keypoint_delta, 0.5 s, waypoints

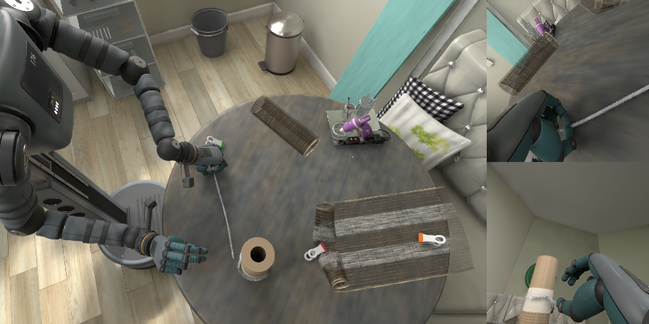R -101 698 111, 98 12 -16, 6 -93 -35, 28, tips 15 26 124, 24 68 126, 7 68 125, -10 40 66, -22 39 59. L -97 839 396, 0 100 0, -92 0 -38, 0, tips 18 -37 107, 20 -52 108, 6 -44 65, -10 -41 58, -21 -40 53. Camera 1595, 0 89 46, 100 0 0

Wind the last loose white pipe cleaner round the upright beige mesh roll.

R501485493499510519504512515t500500500i500500500m500500500r500500499l500500499 L501490501499499500499499499t501487492i502512491m500499498r499497498l500499499
